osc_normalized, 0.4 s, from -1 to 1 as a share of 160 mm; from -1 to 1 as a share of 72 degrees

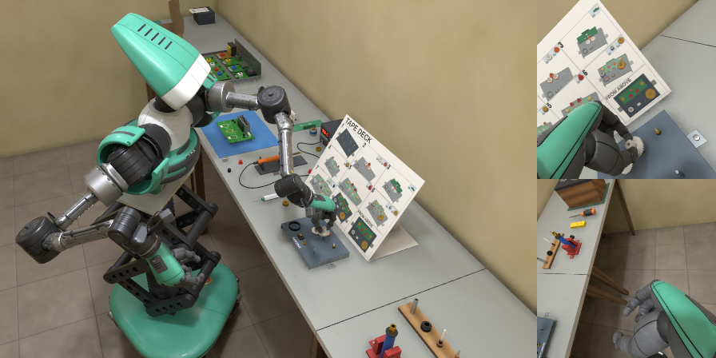R 362 -421 201, 31 73 -61, 54 -66 -52, 15, tips 15 26 124, 15 68 125, 7 44 74, -10 41 66, -22 39 59. L 594 -32 73, 7 6 -100, -75 -65 -9, 2, tips 16 -34 124, 16 -58 125, 7 -45 63, -10 -43 56, -22 -42 51. Base. Camera 782 -1163 1096, -25 76 -60, 95 32 2

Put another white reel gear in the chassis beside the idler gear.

[0.000, 0.000, 0.000, 0.000, 0.000, 0.000, 0.68, 0.000, 0.000, 0.000, 0.000, 0.000, 0.000, 0.000, 0.000, 0.000, 0.000, 0.000, 0.000, 0.000, 0.000, 0.000, 0.002, -0.002, -0.033, 0.000, 0.000, 0.000, 1.00, 0.000, 0.000, 0.000, 0.000, 0.000, 0.000, 0.000, 0.000, 0.000, 0.000, 0.000, 0.000, 0.000, 0.000, 0.000, 0.000, 0.000, 0.000]
